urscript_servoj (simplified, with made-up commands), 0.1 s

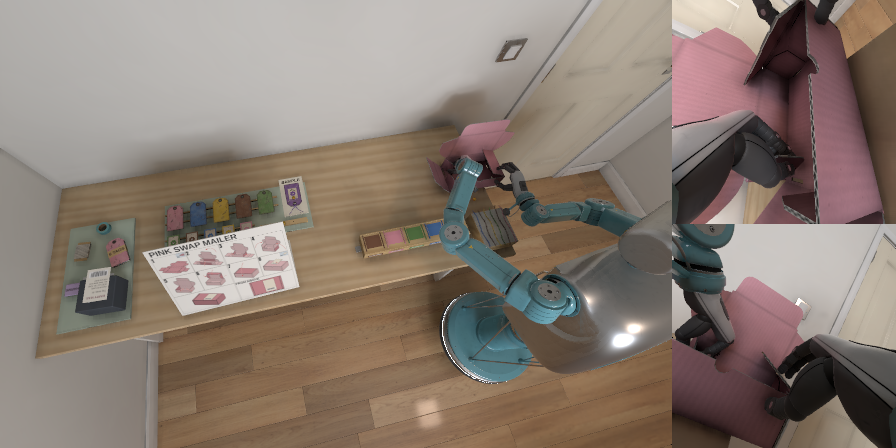R joints 59 17 -76 110 -35 -90 91, 588 -35 77, 76 5 -65, 64 -25 73, 40, tips 14 20 124, 21 73 125, 4 77 125. L joints 81 23 -67 71 56 -54 -19, 697 105 25, 33 19 -92, -54 84 -2, 0, tips 10 -37 123, 21 -48 124, 4 -50 124. Torso joints 209. Base. Camera 136 857 1151, 38 -15 -91, -32 -95 2
right: servoj([1.0288, 0.3045, -1.3267, 1.9148, -0.6118, -1.5755, 1.5954])
right: rq_move(149)
right: set_thumb([0.014, 0.020, 0.124])
right: set_index([0.021, 0.073, 0.125])
right: set_middle([0.004, 0.077, 0.125])
left: servoj([1.4053, 0.3995, -1.1640, 1.2452, 0.9794, -0.9426, -0.3342])
left: rq_move(255)
left: set_thumb([0.010, -0.037, 0.123])
left: set_index([0.021, -0.048, 0.124])
left: set_middle([0.004, -0.050, 0.124])
set_torso([0.209])
set_base([0.000, 0.000, 0.0000])

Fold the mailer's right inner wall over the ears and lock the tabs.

right: servoj([1.0833, 0.2796, -1.3209, 1.8728, -0.4582, -1.5779, 1.4790])
right: rq_move(156)
right: set_thumb([0.015, 0.021, 0.123])
right: set_index([0.021, 0.071, 0.124])
right: set_middle([0.004, 0.077, 0.124])
left: servoj([1.3925, 0.3861, -1.1721, 1.2092, 0.9971, -0.9328, -0.3594])
left: set_thumb([0.019, -0.066, 0.110])
left: set_index([0.019, -0.029, 0.114])
left: set_middle([0.005, -0.044, 0.120])
set_base([0.000, 0.000, -0.0001])
